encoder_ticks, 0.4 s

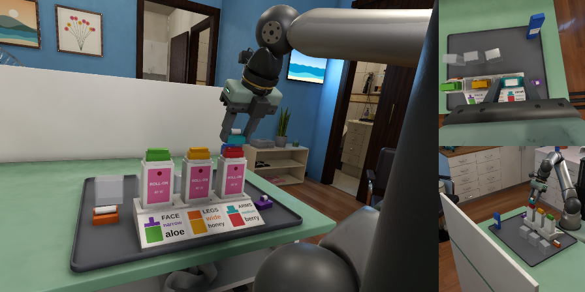R joints -54 -52 -40 129 -47 72 -141, 328 -136 188, 45 -9 -89, -22 -98 -1, 46. Torso joints 318. Base. Camera -59 220 277, 76 -61 -22, -61 -79 9
1433,1455,1593,3517,1512,2871,439,46,318,0,0,2048

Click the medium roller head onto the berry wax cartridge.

1434,1455,1591,3518,1511,2870,438,35,317,0,0,2048
